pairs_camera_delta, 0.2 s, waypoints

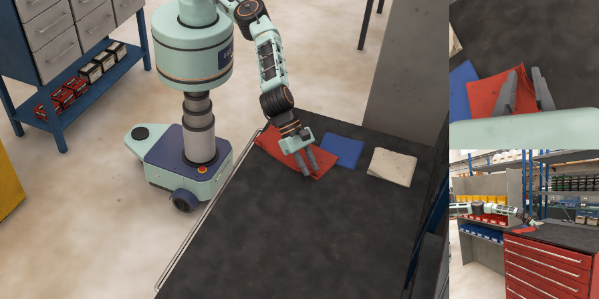R 249 71 1358, 44 90 4, -81 42 -41, 24. Camera 2025, -1 -72 -70

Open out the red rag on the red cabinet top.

position x=-1 y=+0 z=+0 rotation rx=+0.0 ry=+0.1 rz=+0.0
